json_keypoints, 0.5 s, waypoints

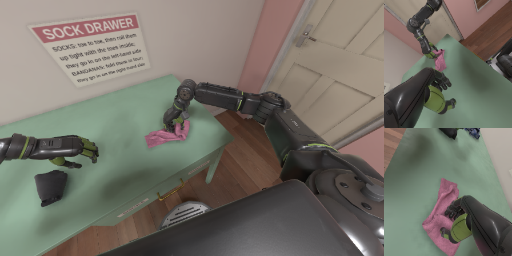R 481 -69 218, -6 -21 -97, 24 94 -22, 32, tips 14 22 124, 21 69 125, 4 69 125, -12 69 121, -28 71 109. L 378 274 296, 1 0 -100, -19 98 -1, 31, tips 15 -24 124, 21 -70 125, 4 -70 125, -12 -70 122, -28 -73 109. Base. Head -18 52. Camera 94 -22 722, 58 -19 -79, -31 -95 0
{"right": {"points": [488.5, -43.3, 335.5, 475.0, -93.5, 224.3, 487.6, -44.5, 212.7], "thumb": [14.4, 22.0, 123.7], "index": [20.8, 69.0, 125.1], "middle": [3.7, 68.8, 125.4], "ring": [-12.4, 69.3, 121.5], "little": [-27.7, 71.1, 109.4]}, "left": {"points": [376.5, 275.0, 416.2, 372.6, 299.6, 296.0, 382.6, 249.2, 296.4], "thumb": [15.0, -23.5, 124.3], "index": [21.2, -70.2, 125.5], "middle": [4.1, -69.6, 125.3], "ring": [-12.4, -70.2, 121.7], "little": [-27.8, -72.5, 109.4]}, "base": [0.0, 0.0, 0.000], "head": [-0.313, 0.909]}

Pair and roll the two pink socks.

{"right": {"points": [484.6, -59.1, 344.8, 474.5, -97.1, 226.4, 491.3, -31.2, 223.4], "thumb": [15.1, 12.0, 123.6], "index": [20.7, 76.5, 125.1], "middle": [3.6, 76.5, 125.5], "ring": [-12.5, 77.1, 121.4], "little": [-27.7, 79.0, 109.4]}, "left": {"points": [376.4, 275.0, 416.1, 372.6, 299.8, 296.0, 382.7, 249.3, 296.3], "thumb": [15.2, -23.4, 124.3], "index": [21.2, -70.3, 125.5], "middle": [4.1, -69.6, 125.4], "little": [-27.7, -72.7, 109.4]}, "base": [0.0, 0.1, 0.000]}
